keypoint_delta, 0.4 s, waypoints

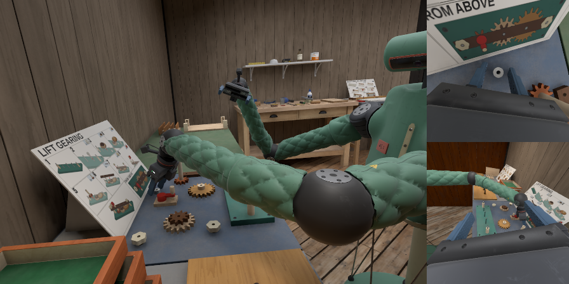R 81 64 976, -22 17 -96, -91 -39 14, 110. L -236 360 762, -45 87 21, 43 0 90, 46. Base. Camera 380, -2 25 97, 100 7 0

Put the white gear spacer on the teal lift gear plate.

R500500500500500500500500500 L500500500483501467515501533 B500500500
